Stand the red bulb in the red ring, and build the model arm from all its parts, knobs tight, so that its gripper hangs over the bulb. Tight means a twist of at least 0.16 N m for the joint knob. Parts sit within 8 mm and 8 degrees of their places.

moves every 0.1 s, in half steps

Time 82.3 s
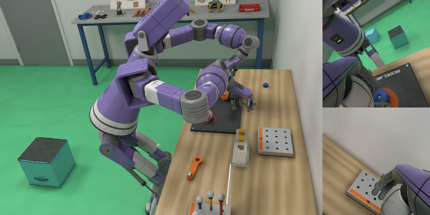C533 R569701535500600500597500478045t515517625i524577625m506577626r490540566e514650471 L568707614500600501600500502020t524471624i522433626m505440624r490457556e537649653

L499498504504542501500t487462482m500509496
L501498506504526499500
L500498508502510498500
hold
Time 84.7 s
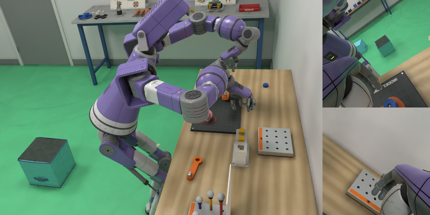C533 R568701536500600500597500478045t515517625i524577625m506577626r490540566e514650471 L568694615500600500598500482035t515477624i524428625m506426625r490460566e536640651

L500500500
hold
hold
B498497496
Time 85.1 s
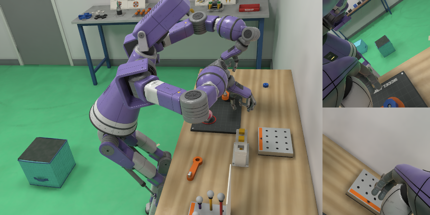C533 R568701536500600500597500478045t515517625i524577625m506577626r490540566e514650471 L568694615500600500598500482038t515479624i524427625m506426625r490460566e536640651

B494492489
B490486480
L497498495500500500500 B485481472
B482476465
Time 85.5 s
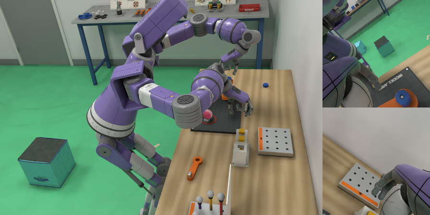C533 R563701525500600500596500473045t515517625i524577625m506577626r490540566e505650463 L566694604500600500597500478038t515479624i524427625m506426625r490460566e536640641

B478472458
B475469453
B473467450
B472464446
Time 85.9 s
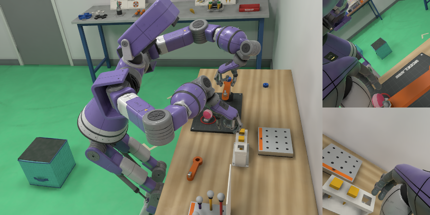C533 R544701497500600500592500460045t515517625i524577625m506577626r490540566e479650444 L558694576500600500594500465038t515479624i524427625m506426625r490460566e533640616

B471463445
B471463445
B472465447
B473466449
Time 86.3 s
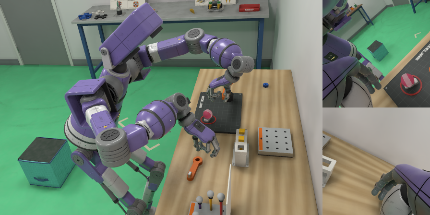C533 R521701471500600500585500448045t515517625i524577625m506577626r490540566e444650426 L546694546500600500588500452038t515479624i524427625m506426625r490460566e525640587

B475469453
B477472457
B481475463
B485480471
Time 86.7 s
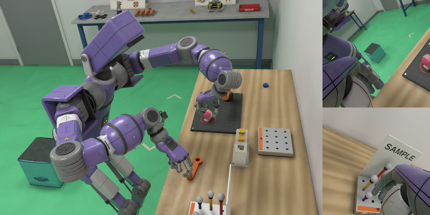C533 R493701448500600500577500436045t515517625i524577625m506577626r490540566e415650415 L528693519500600500580500440038t515479624i524427625m506426625r490460566e516640565

R504500501500500500500 B489486479
B493491486
R502500502
hold
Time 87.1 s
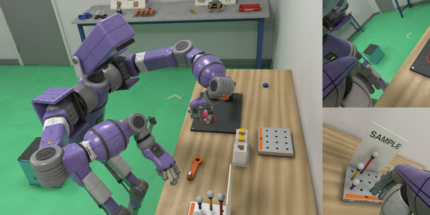C533 R484700441500600500574500433045t515517625i524577625m506577626r490540566e405650412 L523693511500600500577500437038t515479624i524427625m506426625r490460566e512640558

hold
hold
hold
hold
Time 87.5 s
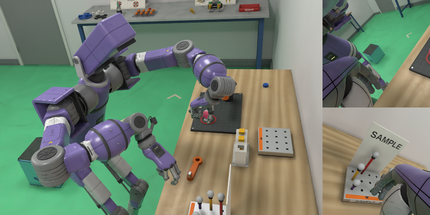C533 R484701442500600500574500433045t515517625i524577625m506577626r490540566e405650412 L523694511500600500577500437038t515479624i524427625m506426625r490460566e512640558

hold
hold
L497504495500472500500
L492508488500446500500
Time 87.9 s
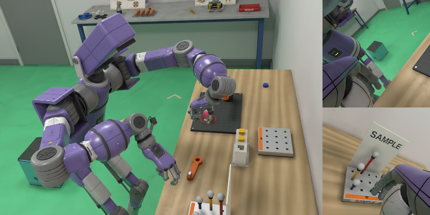C533 R484701442500600500574500433045t515517625i524577625m506577626r490540566e405650412 L523694511500600500581500442038t515479624i524427625m506426625r490460566e512640559

L491510486500432500500e509510528
L491512486500428500500e507504536
L489512485500426500500e507502544
L489512485500428502500e506502550
